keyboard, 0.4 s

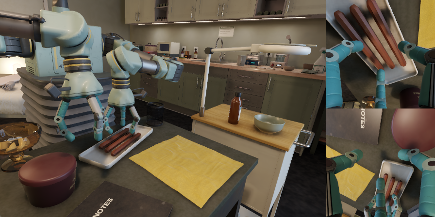R -173 217 437, 15 98 -14, -71 21 67, 69, tips 0 -43 146, 37 21 147, -37 21 147. L -135 292 641, 0 100 1, 92 0 -40, 69, tips 0 42 146, 37 -21 147, -37 -21 147. Base. Camera 1114, 2 31 95, 100 -5 0

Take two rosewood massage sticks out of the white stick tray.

R> f12 w1 x24 thumb 0 13 1 index -12 -6 0 middle 11 -6 0 L> d1 f25 w1
